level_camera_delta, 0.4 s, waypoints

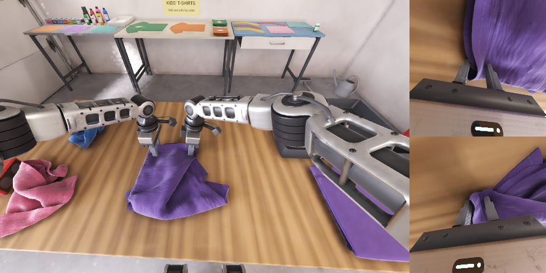R -57 503 382, -14 99 -6, 1 -6 -100, 29. L -199 503 382, -1 100 -6, -3 -6 -100, 35. Base. Head 0 48. Camera 519, 0 74 67, 100 0 0

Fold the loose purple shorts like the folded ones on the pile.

R500504493500500500488 L499504492500500500486 B500500500
